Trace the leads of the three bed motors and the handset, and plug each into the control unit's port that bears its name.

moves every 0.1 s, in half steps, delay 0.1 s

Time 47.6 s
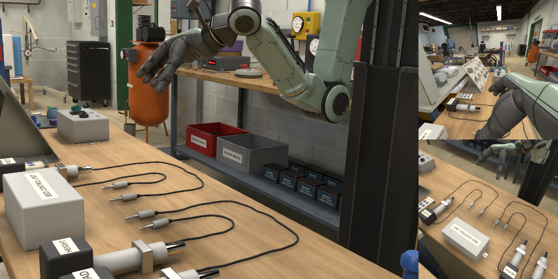C513 R468530525439577483461489591115t519487648i527625649m505626650r484626645e574543548

hold
B505500500
B516500500
B527500500
B531500500
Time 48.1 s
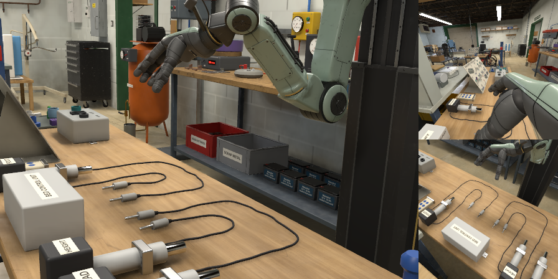C513 R463529522438577483461489591115t519487648i527625649m505626650r484626645e569543545

B524500500
B511500500
hold
hold
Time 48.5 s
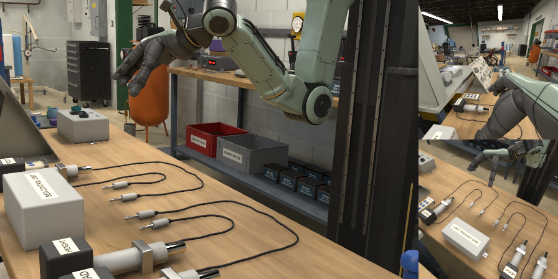C513 R456530518439578484461489591115t519487648i527625649m505626650r484626645e563543541

hold
hold
hold
hold
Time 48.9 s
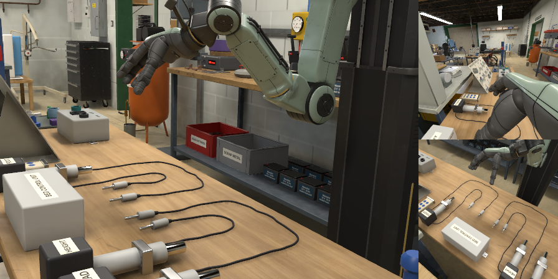C513 R456530518439578484461489591115t519487648i527625649m505626650r484626645e563543542

hold
hold
Ri501500500r500497500
Ri502500500m501500500r500471500
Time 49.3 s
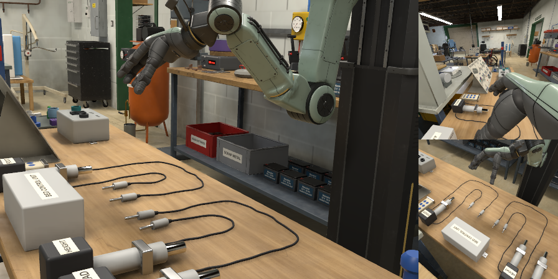C513 R457530519439577483461489591115t519487648i527625649m505626650r484625645e563543542

Ri503500500m502500500r501436480
Rm503500500r502432450
Rr503456442
Rr502486460
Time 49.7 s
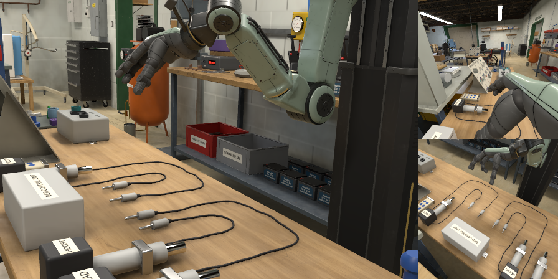C513 R457530519439577483461489591115t519487647i530625649m508626650r486550599e563543542

hold
Rr500500493
Rt500502501i500496501m500498500r500501495
R502504500t500505501i500492501m500494500
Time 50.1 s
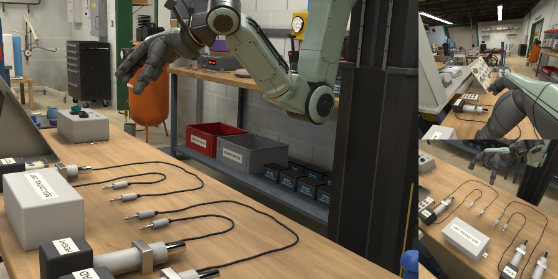C513 R457530519439577484461489591115t519487648i530624649m508625650r487548581e563543542

R502512500t500508501i500490500m500491500
R502518500498498500500t500511501i500490500m500490500
R502522499t500510501i500490500m500490500
R504528499498498500500i500490500m500490500
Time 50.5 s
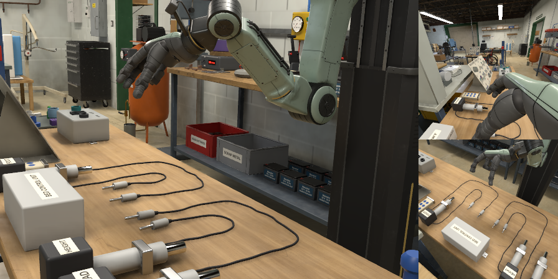C513 R457533519439577482460489591094t520499650i530610650m508613650r487549580e566543543

R506536500498496500500t500504499i500489500m500489500
R508544502496496499500t500503498i500489500m500489500
R508548502497496497500t500506499i500489500m500489500
R508550500497496497500t500508499i500489500m500489500
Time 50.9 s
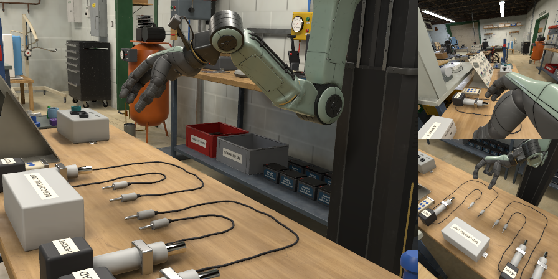C513 R459543518441578479457492590073t520505649i530596650m508600650r487549580e571544547

R506548500t500510500i500489500m500489500
R506550500496498499500t500510500i500489500m500489500
R508550500496496499500t500511500i500495500m500489500
R508550500496496499500t500511500i500495500m500495500
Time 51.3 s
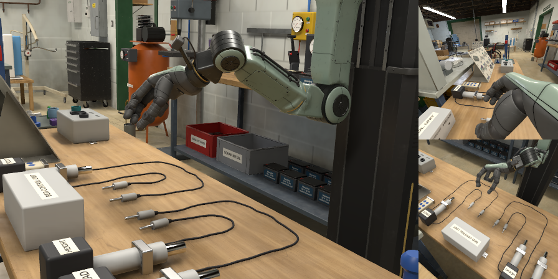C513 R460554518442578476455495589048t520518649i530583650m508585650r487549580e577544551

R508550502496496499500t500511500i500496500m500495500
R506550501497496497500t500511500m500497500
R508550500497496497500t500504499i500496499m500496499
R506550500496496499500t501517496i499490498m500489497r500500497
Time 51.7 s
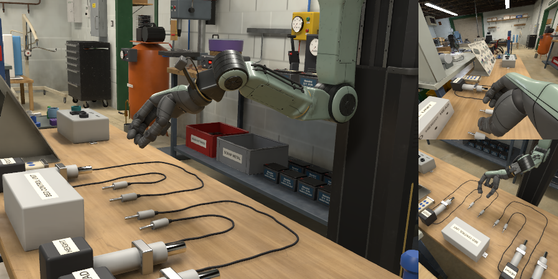C513 R462565518444578472453498588031t520530649i530579650m508580650r487549580e582544554

R506548500t500501500i500501500m500499500r500499500
R506548500498498500500t500502500i500501500m500499500r500500501
R506548500t499495502i501506501m500505502r500500502
R504544501m500503501
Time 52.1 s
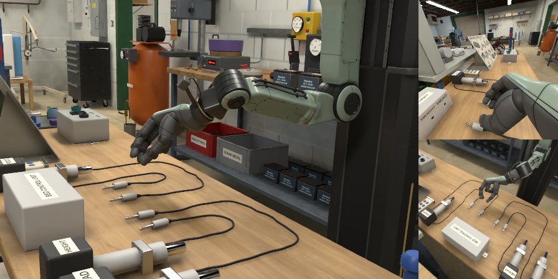C513 R463575518445578470451499587024t520534648i530577649m508577649r487548579e584543556

R504538501500498500500
R504530501
R504524501
R502516499498500500500
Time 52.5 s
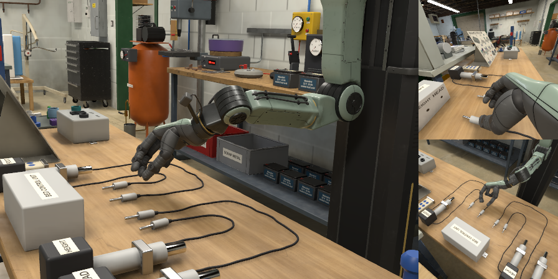C513 R464583518445578469450499587028t520532649i531580650m508580650r487549580e586543557

R500512498
hold
hold
R500500500500500498500t500502500m500499500
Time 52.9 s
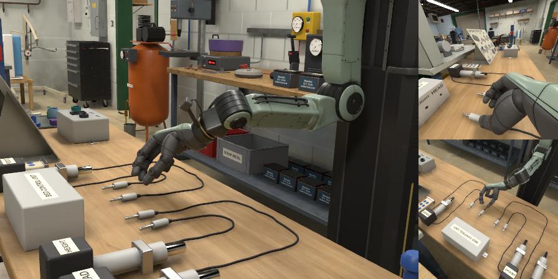C513 R464585518445577469450500587028t520532649i531580650m508580650r487549580e586543557

R499502498503500495500t500503500i500499500
R495502497507500489500t500509498i500496499m500496498r500500498
R489506493511500482500t500502500i500499500m500499500r500499500
R486510490515500475500t500499500i500499500r500500501
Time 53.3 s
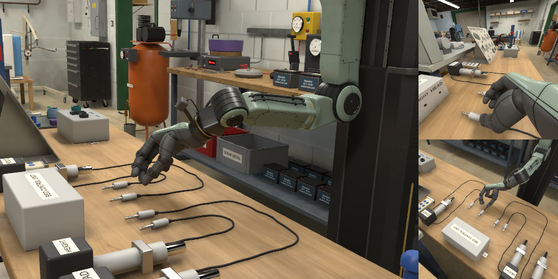C513 R463586517451583472450500587020t520538648i531577649m508577649r487548579e582544554

R484510488518500469500t500496501r500500501
R483510487518500467500
R483512487518500467500
R484512490518498469500
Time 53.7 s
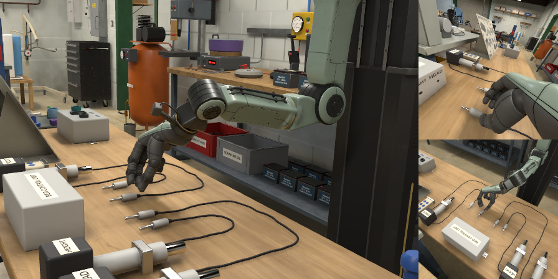C513 R460589515472595485450500587024t520535649i531577650m508578650r487548580e567543545

R486512490516498469500
R488512491516500471500
R490512491514500479500
R491512494510500486500
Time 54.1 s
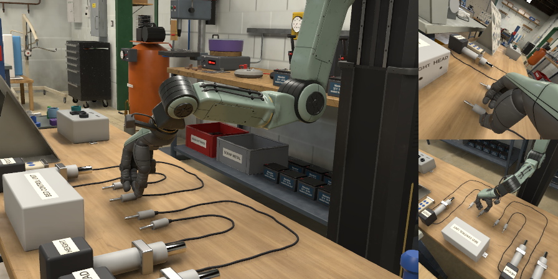C513 R458592514493600496450500586024t520535649i531577650m508578650r487548580e555541537

R495516497506500491500
R495518497504500493500
R499514498
R500508500
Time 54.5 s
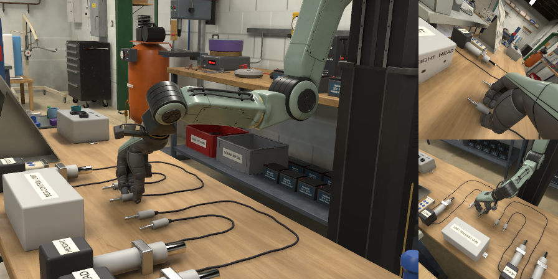C513 R458594513498600499450500586023t519535649i531577650m508578650r487548580e551539535

hold
hold
R500504500t501503500i500497500m500496500
R500502502t501505500i500496500m500495500
Ri500496500m500495500
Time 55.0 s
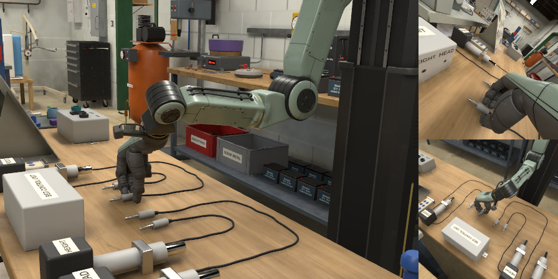C513 R458594513498600499450500586021t519536649i531576650m508576650r487548580e551539535

R500500502t501505500i500496500m500495500
Rt500505500i500496500m500495500
R499502504t501500500i500501500m500495500
R500502502t500502499i500499499m500499499
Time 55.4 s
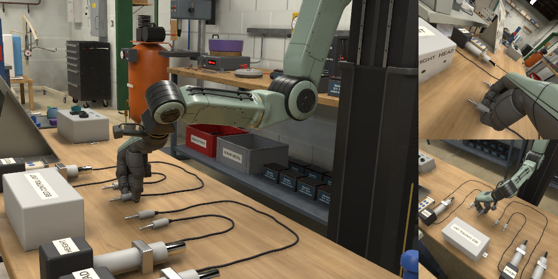C513 R457594513498600499450500586014t519538649i531572650m508570650r487548580e551539535

Rt501513496i499495498m500496497r500500498
Rt502523493i498490497m499492496r500500496
Rt503528490i498487496m499489495
Rm499488495r500500496
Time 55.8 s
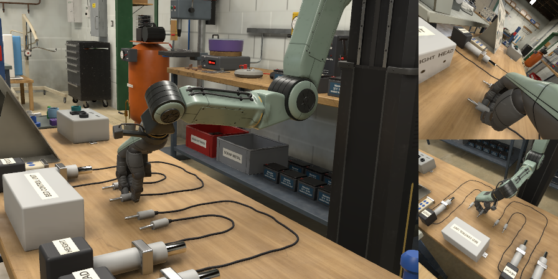C513 R457594513498600499450500586010t519542648i531572650m508570649r487548577e551539535

Rr500500497
R500500500r500500497
R500492500497500503500r500501497
R500480498494500509500
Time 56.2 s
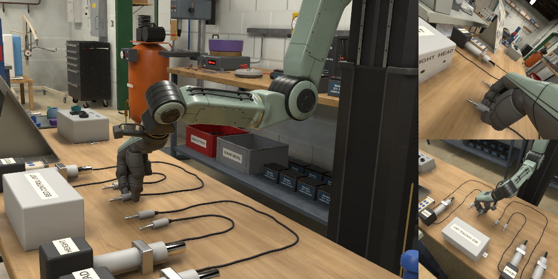C513 R457594513497600498450500586009t519542648i531571650m508569650r487549573e551539535

R501466494489500518500r500501497
R502458492488500524500
R501460488485500525500r500501497
R499466479486502521500
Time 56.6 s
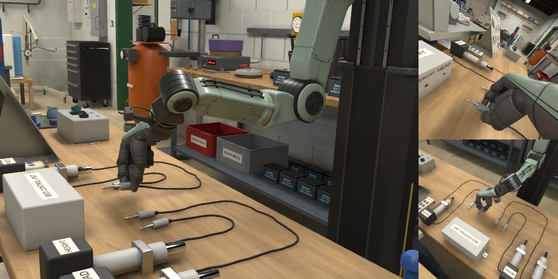C513 R457585511481598489450500586009t519542648i531571650m508569650r487550569e558541539

R488472456496504509500
R478476431503504495500i497487495r500501499
R473494417508506485500
R475510418511506482500
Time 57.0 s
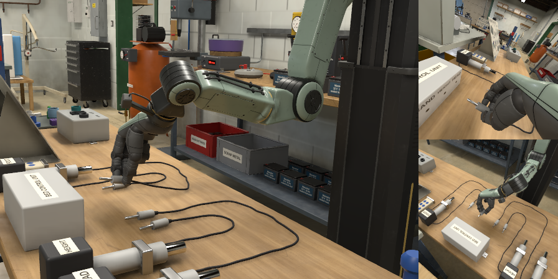C513 R453581498481598490453500588009t519542648i530571650m508569650r487551568e550538530

R481516437511502480500
R485516459509500480500
R490518475506500483500
R494516484505500489500
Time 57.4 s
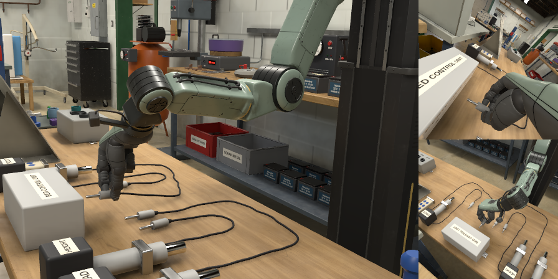C513 R450585488495600498454499589009t519542648i530571650m508569650r487551568e537530518

R498508491501500494500
hold
hold
R500500502
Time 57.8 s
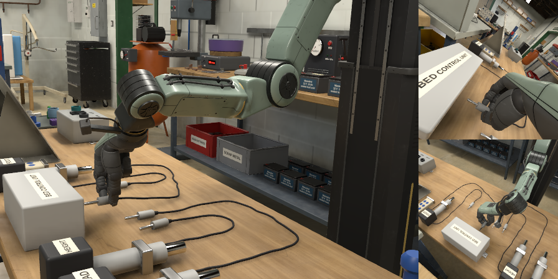C513 R450586487498600499454500589009t519542648i530571650m508569650r487551568e536529517

R498500500
R491500496500500498500
R482500491
R480500489
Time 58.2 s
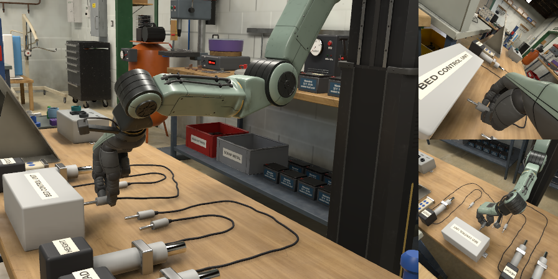C513 R448586486499600499454500589009t519542648i530571650m508569650r487551568e533527515

R480500489
R482498489
R482498489
R484498490500502500500
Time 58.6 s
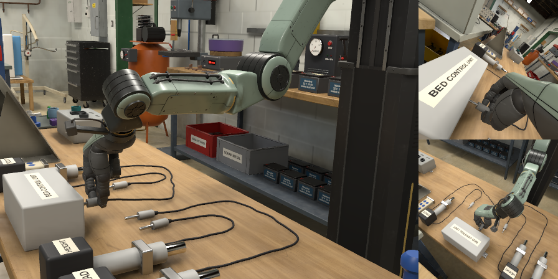C513 R444586483499600499454500589009t519542648i530571649m508569650r487551568e529524512

R486498490
R486498490500502500500
R486498490500502500500
hold
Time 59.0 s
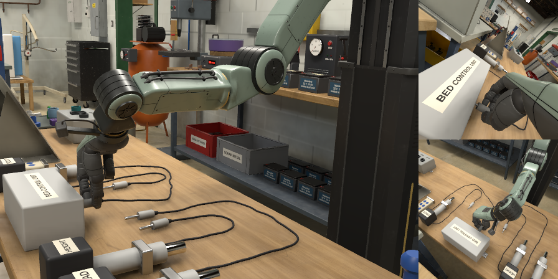C513 R442586482500600500456500590009t518542648i530571649m508570650r487551568e526520510

R493500494500500500500
hold
hold
R490498491500500500500
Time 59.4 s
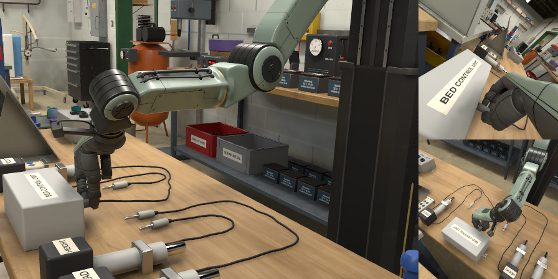C513 R441586481500600500456500590009t518542648i530571649m508569650r487551568e525519509

R483498487500502500500
R477496484500502500500
R474496481t507524491m500487494
R474496481t506525491i499488496m500487494
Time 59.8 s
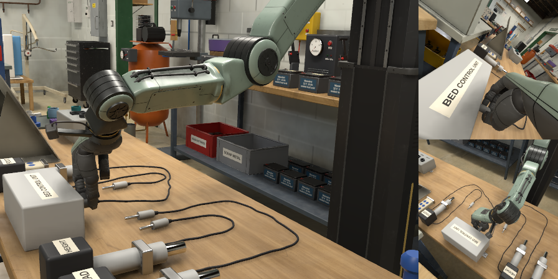C513 R440586481502600502458499591009t516542648i530571649m507570650r487551568e521515506

hold
hold
hold
R497498497
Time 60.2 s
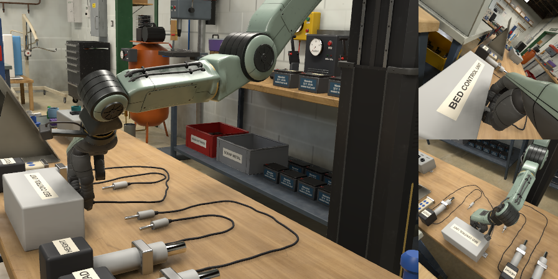C513 R438586480501600501458499591009t517542648i531571649m508570650r487551568e520514506

R500500500t504519493i499491497m499490495
R500500500t501507498i499497499m500497499
Rt499500500i499500500m500501500
Rt499500500i500501500
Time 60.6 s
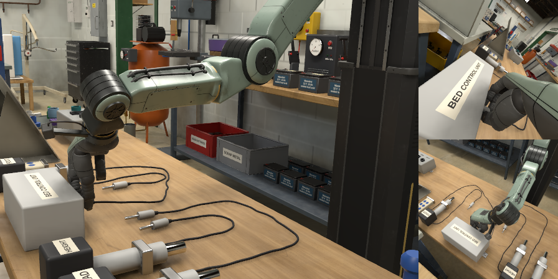C513 R439586480501600501457500590012t517541649i530572650m508571650r487551568e522515507

Rt499500500i500501500m500501500
Rt500499500m500501500
Rt500497500i500503500m500503500
Rt501493499i500507499m500508499r500499503
Rt502493500i500508500m500508500r500498507
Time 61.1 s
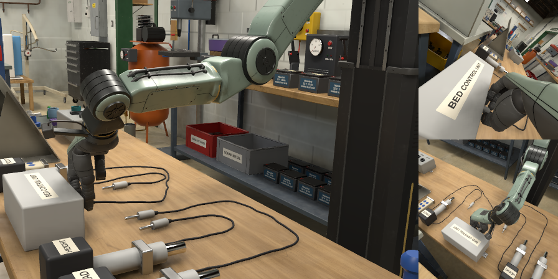C513 R438586480501600501457500590020t517537649i531576650m508575650r487551568e522515507

Ri500505500m500505500r500497508
Rt501498500i500501500m500501500r500498507
Rt501500500i500499500r500500505
R500498500
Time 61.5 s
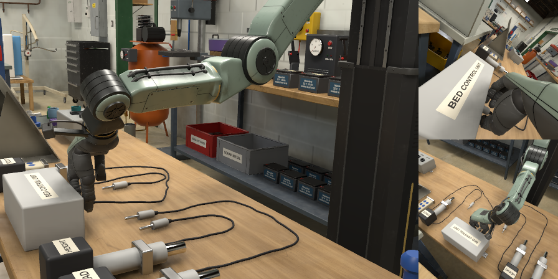C513 R439586480501600501457500590029t519532648i531580649m508580650r487548578e522515507

R503488503497500505500r500500502
R511476507496498509500
R520472511493498513500
R526470513492498516500
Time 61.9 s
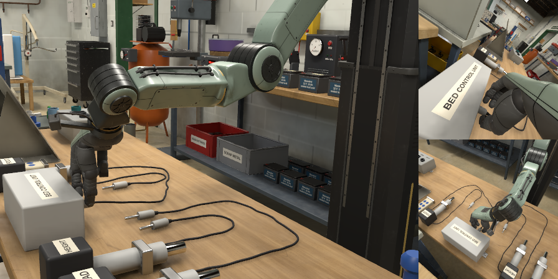C513 R440582481494600497456500590028t519532648i531580650m508580650r487548579e528522511

R533472515491498518500
R544482515488498522500
R555494518487498526500
R565502520487498528500
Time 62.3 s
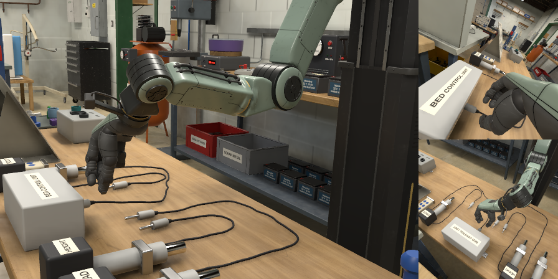C513 R449578484478597488455500589028t519533648i531580650m508580650r487548579e543534521

R573506520484498529500
R575510523484498531500
R575512523484496531500
R575520523485496527500
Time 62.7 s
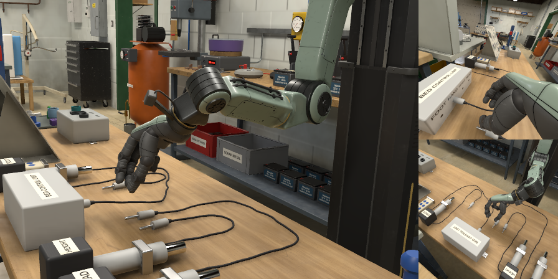C513 R462578487460589478453500588028t519533648i531580650m508580650r487548579e559541533

R575528523488498524500
R561528519491498518500
R542522513493498513500
R523514506
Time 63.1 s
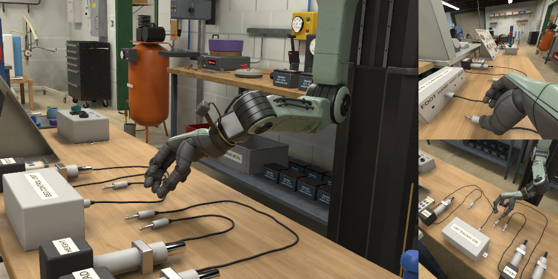C513 R477583492446578470451500587028t519533648i531580650m508580650r487548579e578544552

hold
R500500500500500500500
hold
Rm500499500
R498502500503500497500t500501500i500501500
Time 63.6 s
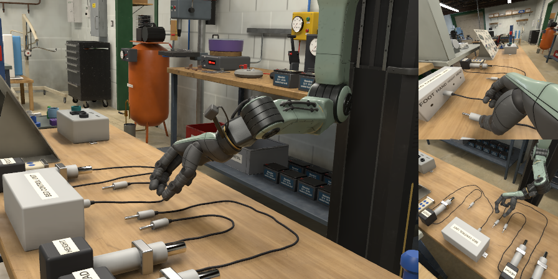C513 R478584492445578469451500587028t519533648i531580650m508580650r487548579e578544553

R495504497504500491500t501508499i500497500m500496499r500500499
R491506494509500482500t500502500i500499500m500498500r500500501
R488508491515500475500t500504499i500499500m500498499r500501500
R484510490517500471500t500497500m500501500r500500501
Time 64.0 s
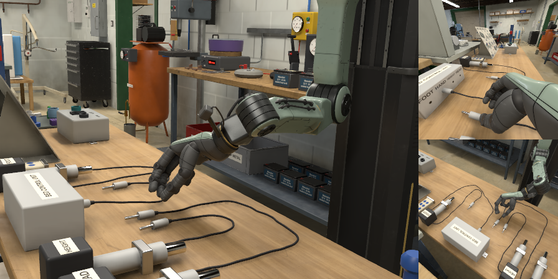C513 R477585491453584474451500587022t520537648i531578650m508577649r487548580e574544547

R482510489518500469500i500499500
R482510489518500467500t500498501m500501501
R482510489518500467500
R484512490516498469500
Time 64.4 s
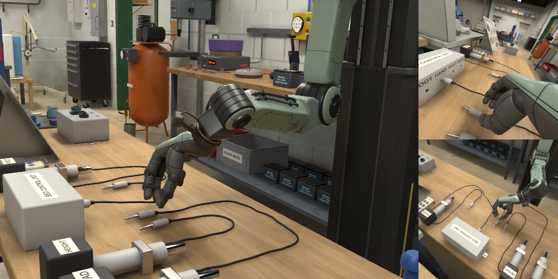C513 R474588489474596486451500587024t520535648i531578650m508578650r487548580e563542535

R488512491515498473500
R489512493514500479500
R491512494510500484500t500501500m500499500
R493516496505500489500t500505500i500497501m500495500
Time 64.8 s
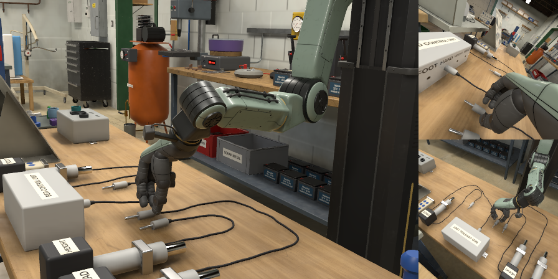C513 R472591488491600496451500587024t520535649i531577650m508578650r487548580e555539528

R495520497504500493500m500495500
R496514499503500495500t500505500i500495500m500495500
R498504501t500505500i500493500m500495500
Rt500505500i500493500m500495500
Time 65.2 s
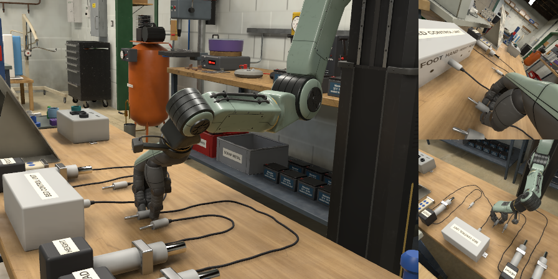C513 R471594488499600499451500587015t519539649i531574650m508572650r487548580e551537525

R499504504t500500499i500499500m500494500
Rt500505498i499495498m500498499
Rt501516495i499491497m500495497r500500497
Rt503526491i498487495m499492495r500500496
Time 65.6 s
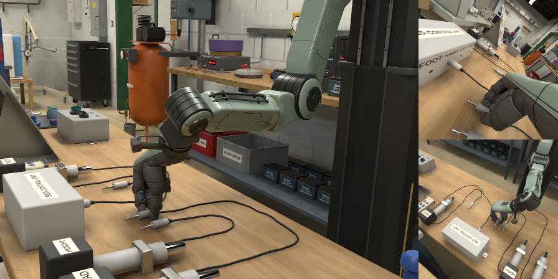C513 R471594488499600499451500587012t519538649i531571650m508568650r487548580e551537525

Rt504531489i497486495m499489494
Rr500500496
Rt504528490i497485495
Rr500500497
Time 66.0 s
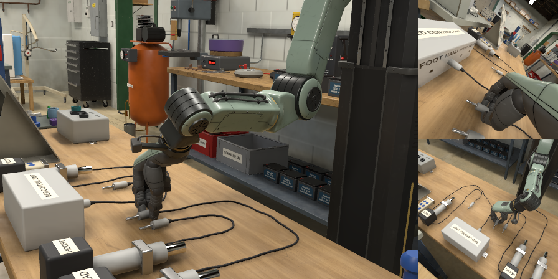C513 R471594488498600499450500587009t518541649i530570650m508568649r487548575e551537525

R499496504497500503500m499488494r500501497
R499486506496500509500
R496470507492500516500r500501497
R494458509488500522500
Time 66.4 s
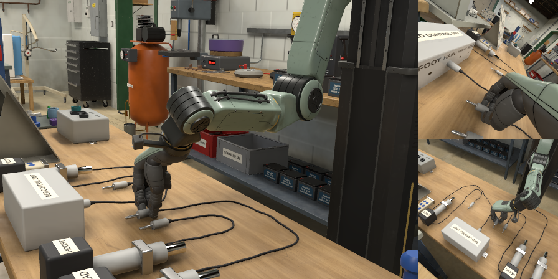C513 R470592488494600497450500587009t518541649i531570651m508568649r487549571e554539528

R489456512485502525500t504528489r500501497
R484462516485502525500
R465468526492504515500
R444474535500506502500r500502499
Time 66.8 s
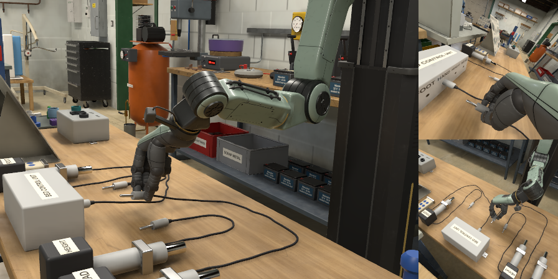C513 R466583491477596487451500587009t518541649i531570651m508568649r487550568e558541534

R425484543503508495500
R414498549505508489500
R416506549507508487500
R422510547507508487500
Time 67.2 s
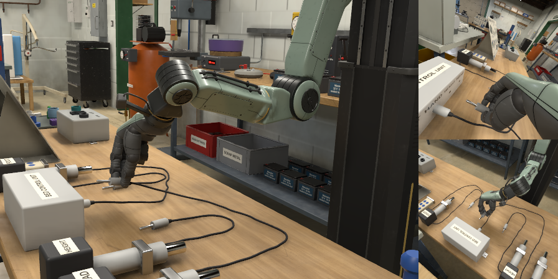C513 R450581501482598490457501590009t518541649i531570651m508568649r487552567e545536530

R440516534508504485500
R459520523509502482500
R474520512508500484500
R482516508507500487500
